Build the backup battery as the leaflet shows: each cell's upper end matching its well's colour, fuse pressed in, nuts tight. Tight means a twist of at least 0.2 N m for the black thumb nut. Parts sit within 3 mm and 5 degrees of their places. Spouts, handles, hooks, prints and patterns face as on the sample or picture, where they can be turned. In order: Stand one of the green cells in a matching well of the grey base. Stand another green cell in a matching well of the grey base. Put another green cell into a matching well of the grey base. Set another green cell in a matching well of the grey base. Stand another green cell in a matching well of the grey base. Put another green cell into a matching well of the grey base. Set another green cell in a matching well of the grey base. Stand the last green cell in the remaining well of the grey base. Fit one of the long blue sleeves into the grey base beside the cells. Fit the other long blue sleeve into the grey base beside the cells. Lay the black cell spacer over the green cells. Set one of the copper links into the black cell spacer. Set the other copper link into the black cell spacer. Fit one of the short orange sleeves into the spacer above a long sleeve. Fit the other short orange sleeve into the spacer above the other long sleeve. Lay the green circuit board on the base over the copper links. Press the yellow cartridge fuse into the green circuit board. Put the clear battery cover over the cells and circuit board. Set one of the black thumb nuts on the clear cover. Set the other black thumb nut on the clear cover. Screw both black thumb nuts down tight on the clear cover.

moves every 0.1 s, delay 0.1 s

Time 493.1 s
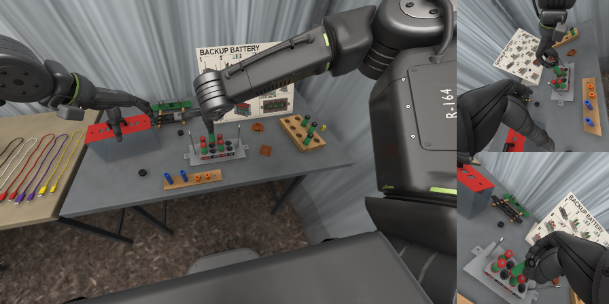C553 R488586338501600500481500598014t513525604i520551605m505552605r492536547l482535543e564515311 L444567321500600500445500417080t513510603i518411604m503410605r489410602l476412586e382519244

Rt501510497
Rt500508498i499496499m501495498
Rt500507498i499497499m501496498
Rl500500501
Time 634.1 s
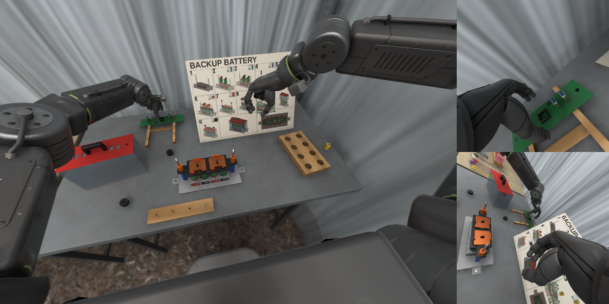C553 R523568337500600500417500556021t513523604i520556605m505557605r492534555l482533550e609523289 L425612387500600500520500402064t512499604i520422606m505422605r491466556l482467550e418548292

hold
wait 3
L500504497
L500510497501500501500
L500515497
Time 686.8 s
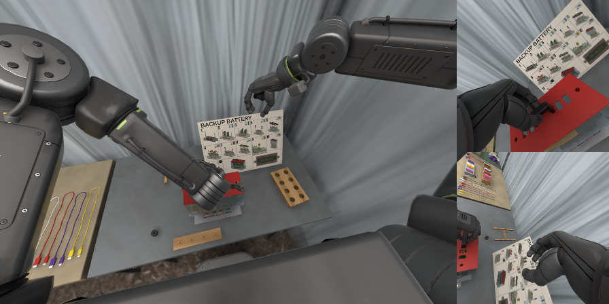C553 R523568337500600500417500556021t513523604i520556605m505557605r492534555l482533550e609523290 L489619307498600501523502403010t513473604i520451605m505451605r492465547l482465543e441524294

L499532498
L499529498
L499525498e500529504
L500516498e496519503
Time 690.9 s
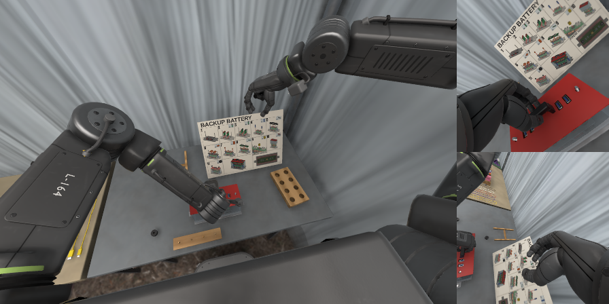C553 R523568337499600500417500556021t513523604i520556605m505557605r492534555l482533550e609523290 L489645307498600501523502403013t513475604i520450605m505449605r492465547l482465543e441552298

Li500497500m500497500
Lt500501500i500496500m500496500r500500503l500501503
Lr500501503
Lr500501506l500502504
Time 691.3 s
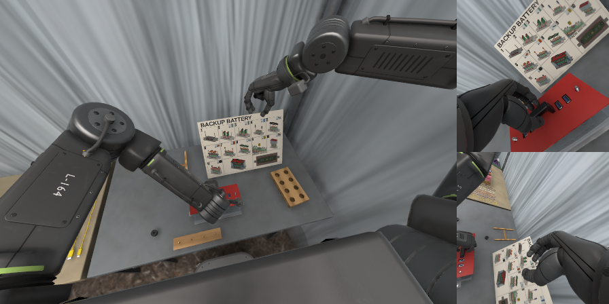C553 R523568337499600500417500556021t513523604i520556605m505557605r492534555l482533550e609523290 L489645307498600501523502403019t513478604i520446605m505446605r492465548l482465544e441552298

Lr500500504l500500502
Ll500500501
L500499499r500500503l501501503
hold
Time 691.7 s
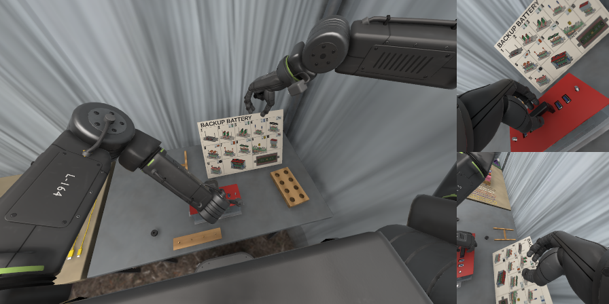C553 R523568337499600500417500556021t513523604i520556605m505557605r492534555l482533550e609523290 L489645307498600501523502403021t513478604i520444606m505444605r492465554l482467548e441552298

L499496499l500500501
L499491499l500500501
L499483499
Re499499501 L499475498e496480500
L499473499e496479499
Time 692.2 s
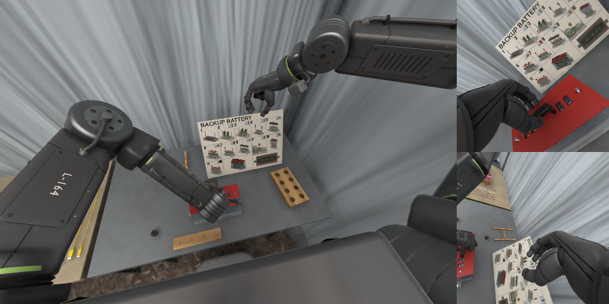C553 R523568337499600500417500556021t513523604i520556605m505557605r492534555l482533550e609523290 L489643307498600501523502403021t513478604i520444606m505444605r492466555l482467550e440551298

L500476498e498481499
L499483498
L499490499
L499496499
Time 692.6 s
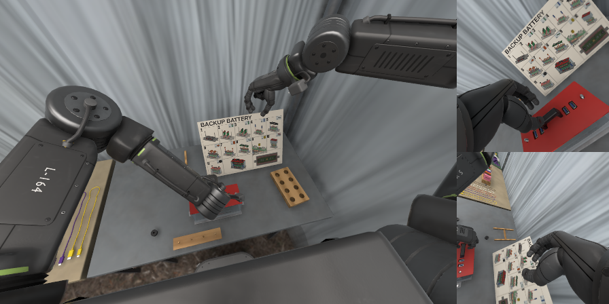C553 R523567337499600500417500556021t513523604i520556605m505557605r492534555l482533550e609523290 L489635307498600502523502403021t513478604i520444606m505444605r492466555l482467550e439544298

hold
hold
L491499499500502500500t500503500i500497500m500498500
L480499499500505500500t500507500i500493500m500493500
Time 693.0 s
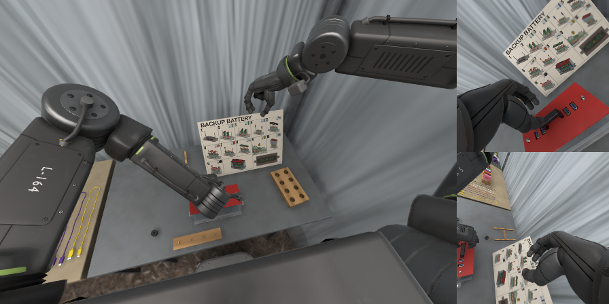C553 R523568337499600500417500556021t513523604i520556605m505557605r492534555l482533550e609523290 L489634307498600501523502403021t513478604i520444606m505444605r492466555l482467550e439543298

L463500498500509500500e460493491
L449502497500512499500e441496483
L440508493500514499500e431500476
L438516488499516499500e425509467
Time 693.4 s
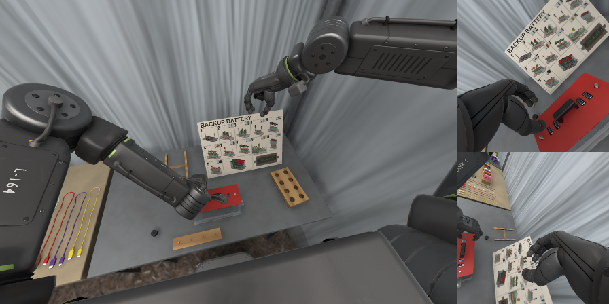C553 R522568337499600500417500556021t513523604i520556605m505557605r492534555l482533550e608523290 L477635307498600502512502401034t513484604i520437606m505437605r492466555l482467550e427542295

L442526482499517500500e424524459
L448535478499517500500e428538450
L453542475499517500500e434542444
L455545474500517500500e443543438
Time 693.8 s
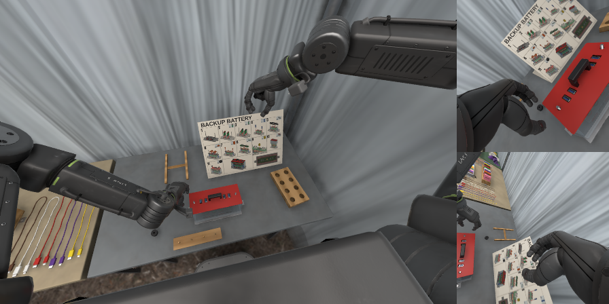C553 R523568337499600500417500556021t513523604i520556605m505557605r492534555l482533550e609523289 L459643301499600500493500400035t513484604i520437606m505437605r492466555l482467550e403548283

L456545473500517499500e451539433
L455544471500516499500e459533431
L453540468500512500500e466527430
L451536467500507500500e473523429
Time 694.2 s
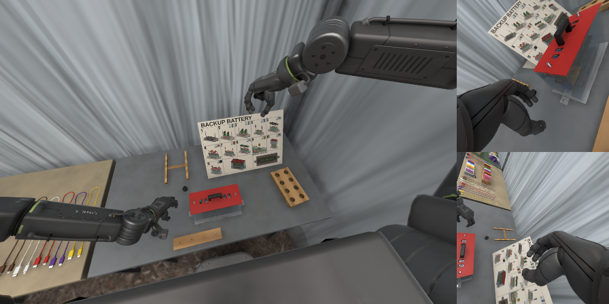C553 R523568337499600500417500556021t513523604i520556605m505557605r492534555l482533550e609524290 L444659293500600500474500403035t513484604i520437606m505437605r492466555l482467550e386562262

L451532466e480519432
L453528468e486513440
L463524475e493510459
L476520483
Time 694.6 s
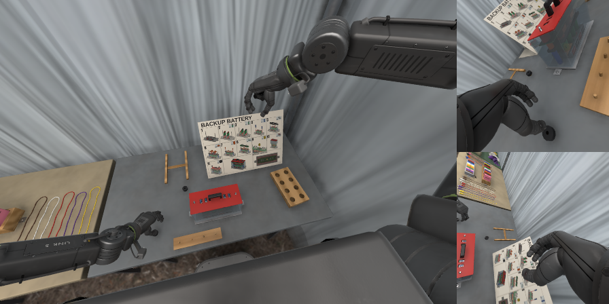C553 R523568337500600500417500556021t513523604i520556605m505557605r492534555l482533550e609523290 L429669282500600500470500405035t513484604i520437606m505437605r492466555l482467550e378568239

L489514491
hold
L500502499
hold
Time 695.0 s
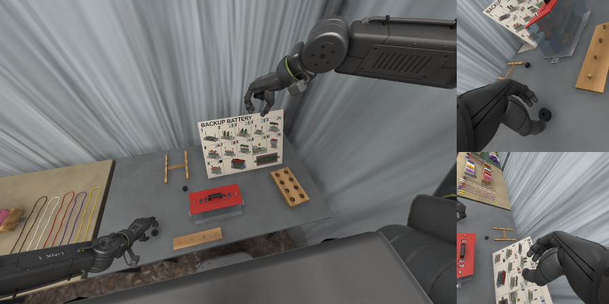C553 R523568337500600500417500556021t513523604i520556605m505557605r492534555l482533550e609523290 L424674279500600500470500405035t513484604i520437606m505437605r492466555l482467550e378571233

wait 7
L501500500
hold
hold
hold
L501504499
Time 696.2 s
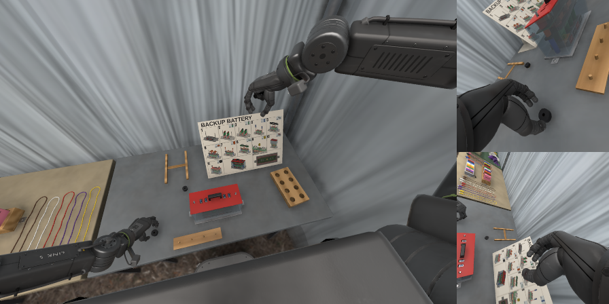C553 R523568337500600500417500556021t513523604i520556605m505557605r492534555l482533550e609523290 L424674280500600500470500405035t513484604i520437606m505437605r492466555l482467550e378571234

L502509498500501501500
L502514498
L501515499
L501514499
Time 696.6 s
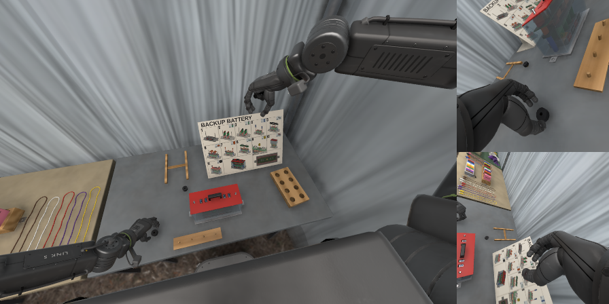C553 R523568337500600500417500556021t513523604i520556605m505557605r492534555l482533550e609523290 L425676280500600500469500405035t513484604i520437606m505437605r492466555l482467550e378573235

L500512499
L500508499
hold
hold
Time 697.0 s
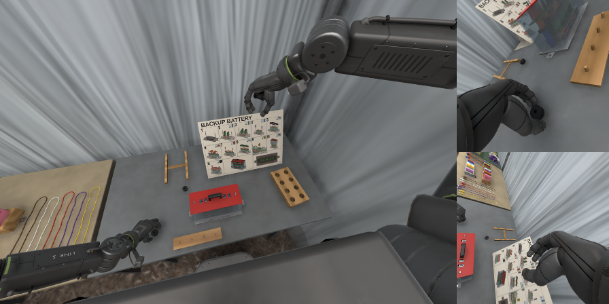C553 R523568337500600500417500556021t513523604i520556605m505557605r492534555l482533550e609523290 L425681279500600500469500405035t513484604i520437606m505437605r492466555l482467550e380576236

hold
hold
Lt500495500i500506500m500505500
hold
Lt500495500i500506500m500505500
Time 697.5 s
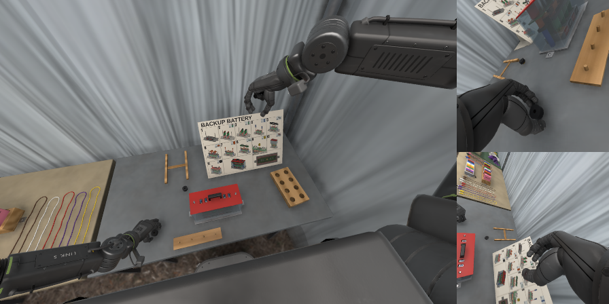C553 R523568337500600500417500556021t513523604i520556605m505557605r492534555l482533550e609523290 L425681280499600500469500405030t513482605i520440606m505439605r492466555l482467550e380576236

Lt500495500i500506500m500505500
Lt500496500i500506500m500505500
Lt500496500i500506500m500505500
Lt500497499i499502499m500502499
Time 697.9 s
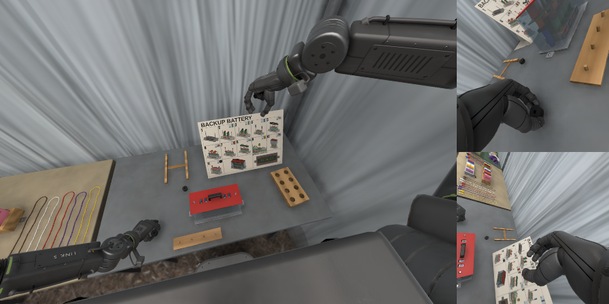C553 R523568337500600500417500556021t513523604i520556605m505557605r492534555l482533550e609523290 L425681279499600500469500405020t513478605i521446606m505444606r492466555l482467550e380576236

Lt501491497i499504498m500503498r500500499l500500498
Lt501485495i499506497m500505497r500500497
Lt501484496i499507498m500507498l501500498
L500496499t501486496m500507497l501500498
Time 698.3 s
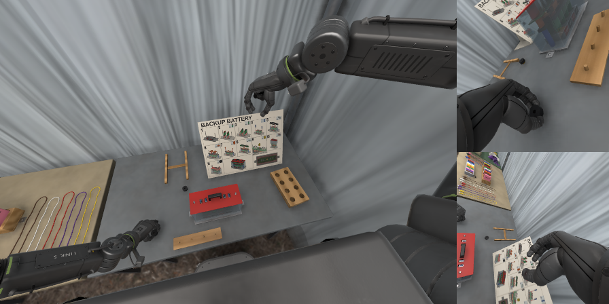C553 R523568337500600500417500556021t513523604i520556605m505557605r492534555l482533550e609523290 L425681279499600500469500405018t513477604i520447605m505445605r492466554l482467549e380576236

L501489499r500500498
L506480502m500508497r499500498l500500498
L516470506r499500498l500500498
L527462509
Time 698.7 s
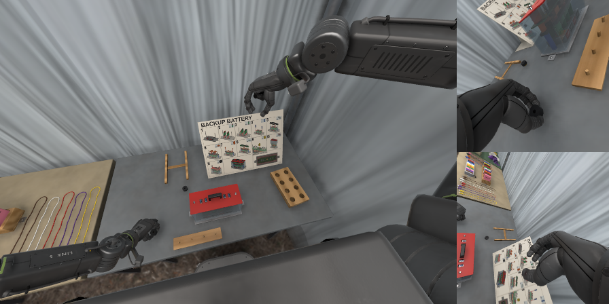C553 R523568337500600500417500556021t513523604i520556605m505557605r492534555l482533550e609523290 L426677280499600500469500405018t513476604i520447605m505445605r492466551l482467547e379574235

L536456512r500500498l500499498
L541453513
L543452514
L544452514r500499498l500499499
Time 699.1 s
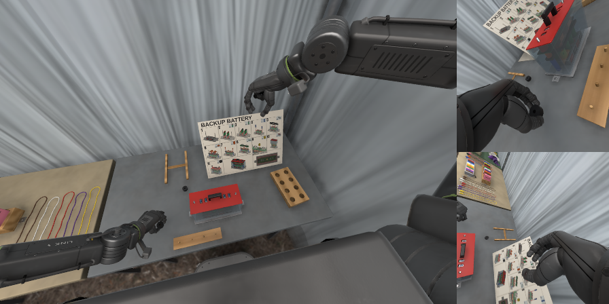C553 R523568337500600500417500556021t513523604i520556605m505557605r492534555l482533550e609523290 L437663284499600500470500405018t513476604i520447605m506445605r492466549l482466544e378570238

L544452514
L544452514
L545452514
L547456516e519496545
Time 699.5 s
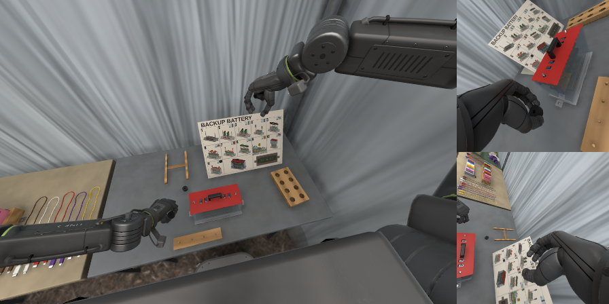C553 R523568337500600500417500556021t513523604i520556605m505557605r492534555l482533550e609523290 L452647290499600500470500405017t513476604i520448605m506445605r492465548l482466544e380568247

L551462517e527498553
L556473519e536502559
L559484520e547504562
L562492521e554509558
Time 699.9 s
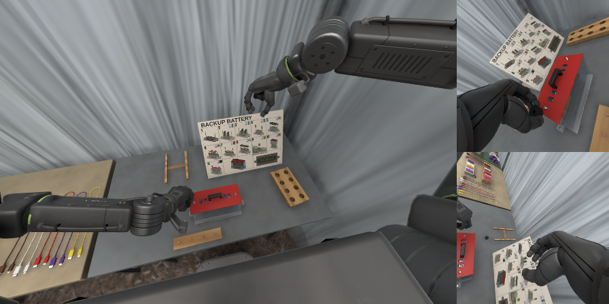C553 R523568337500600500417500556021t513523604i520556605m505557605r492534555l482533550e609523290 L469635296499600500469499405017t513476604i520448605m506445605r492465548l482466544e388567263

L563496522e557511551
L563501521e559513543
L562505521e560515535
L559512520e558517527
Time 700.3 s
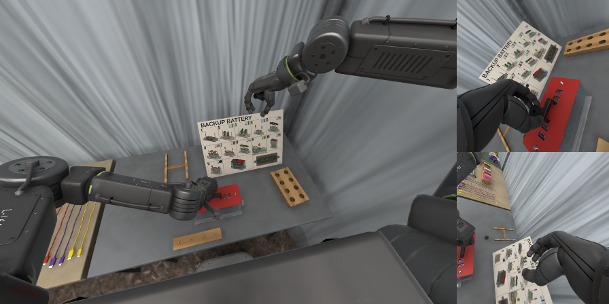C553 R523568337500600500417500556021t513523604i520556605m505557605r492534555l482533550e609523290 L489635303499600500469499405017t513476604i520448605m506445605r492465548l482466544e406571281

L555519519e555519519
L545523515e546519511
L531523510e533517505
L517518505
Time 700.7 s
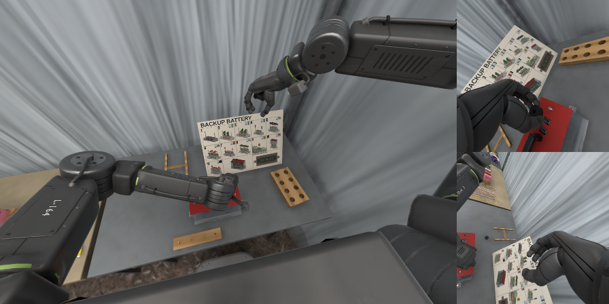C553 R523568337500600500417500556021t513523604i520556605m505557605r492534555l482533550e608523289 L507641310499600499469499405017t513476604i520448605m506445605r492465548l482466544e425576289

L506511502
Lt500489497i499505498m499507497r500499499l500499499
Lt500491498i499504499m499505498
hold
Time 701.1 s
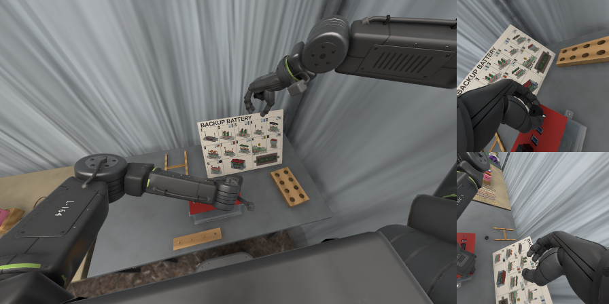C553 R522568337500600500417500556021t513523604i520556605m505557605r492534555l482533550e609523290 L510644311499600500469500405017t513476604i520448605m505445605r492464547l482465543e430579289

hold
hold
hold
hold
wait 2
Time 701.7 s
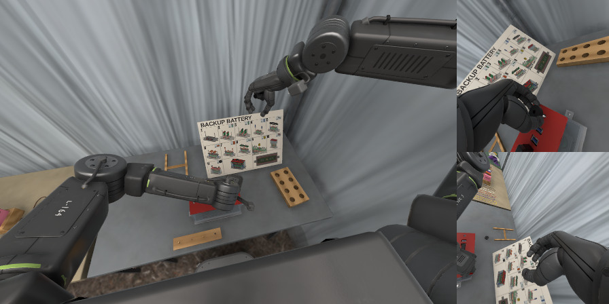C553 R523568337499600500417500556021t513523604i520556605m505557605r492534555l482533550e609523290 L510644311499600500469500405018t513477604i520447605m505445605r492464547l481465543e429579289

hold
hold
L498499498
hold
hold
L499500499
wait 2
L501501499500500498500
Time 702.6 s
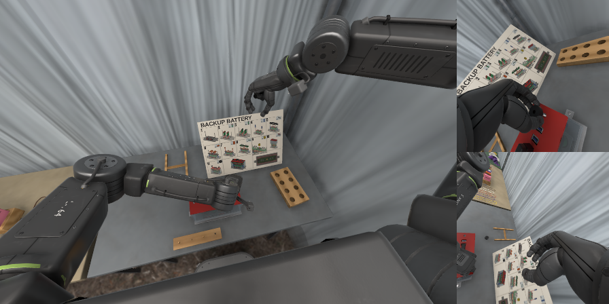C553 R523568337499600500417500556021t513523604i520556605m505557605r492534555l482533550e609523290 L510645311499600500469500405018t513477604i520447605m505445605r492464547l481465543e429579289

L501502499499499497500
L501503499499499497500
L500504499
L499505499500500499500
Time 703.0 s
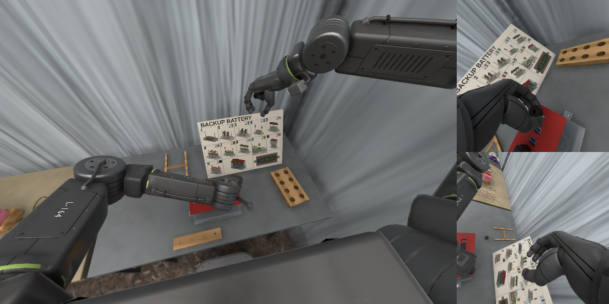C553 R523568337499600500417500556021t513523604i520556605m505557605r492534555l482533550e609523290 L510645311502600499470500405018t513477604i520447605m505445605r492464547l481465543e429580288

L499506499t499491498
L499506499
L500505498
L500504498
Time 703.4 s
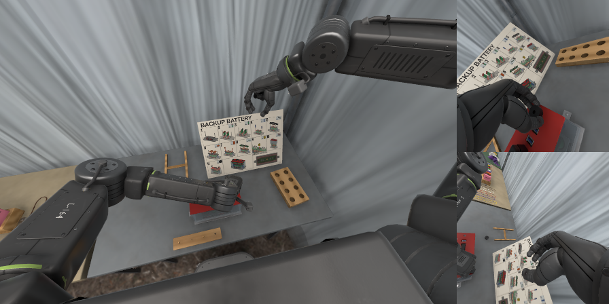C553 R523568337499600500417500556021t513523604i520556605m505557605r492534555l482533550e609523290 L510648311502600499470500405018t512477604i520448605m505445605r492464547l481465543e429582288

hold
L499500499
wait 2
L499500499500502500500
L499499499500507500500
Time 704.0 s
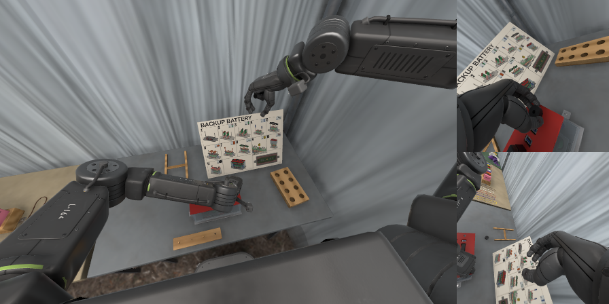C553 R523568337499600500417500556021t513523604i520556605m505557605r492534555l482533550e609523290 L510648311502600499470500405018t512477604i520448605m504444605r492464547l481465543e429582288

L499499499501522500500e490484504
L499499499501539499500
L499499499501551499500e487459512
L499500499501556499500t500489497i499504499
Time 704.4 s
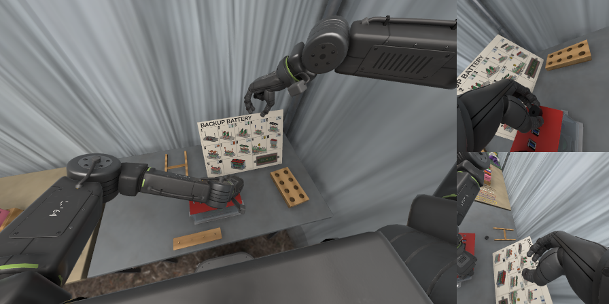C553 R523568337499600500417500556021t513523604i520556605m505557605r492534555l482533550e609523290 L510649311502600499444500417017t512477604i520448605m504445605r492464547l481465543e426578289

L499500498501558499500t500487496i499505498m501506498e508449518
L499499499501556499500t500486495e528442521
L499498501501539498500t500487496m500507498
L500497503502521498500
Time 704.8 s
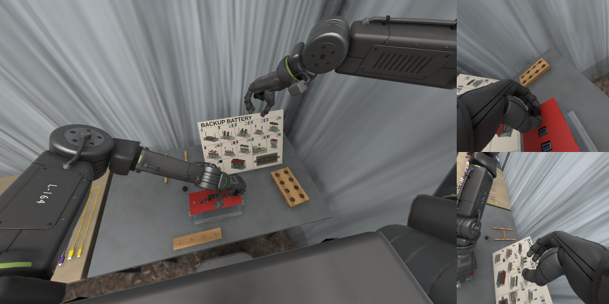C553 R523568337500600500417500556021t513523604i520556605m505557605r492534555l482533550e609523289 L510649310501600498405500468016t511476604i520449605m505445605r492464547l481465543e428562294

hold
hold
hold
L500499501
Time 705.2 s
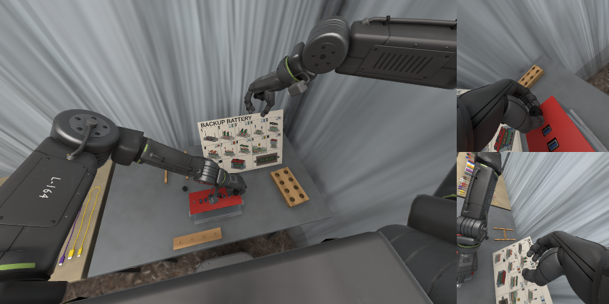C553 R523568337500600500417500556021t513523604i520556605m505557605r492534555l482533550e609523290 L510649311502600499402502479017t514477604i520449605m505446605r492464547l481465543e433555297

Lt499493498i500502499m500503499
Lt499500500i500501500m500499500
Lt500501500i500499500
L500499500t499501500i500498500m500498500
Lt499501500i500497500m500497500
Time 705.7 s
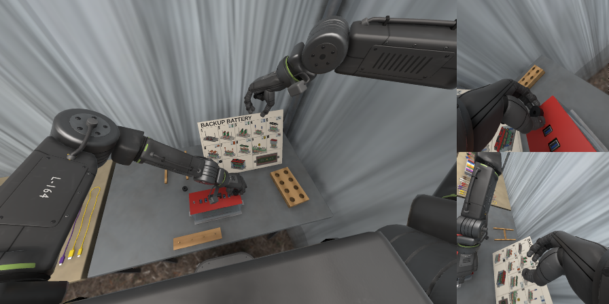C553 R523568337499600500417500556021t513523604i520556605m505557605r492534555l482533550e609523290 L510648311502600499402502479019t515479604i520448605m505445605r492464547l481465543e433555297

Lt499502500i500497500m500497500
Lt498506500i500491500m500493500r500500502l500501503
Lt497507499r500501503
Lt498504500i500494500r500502506
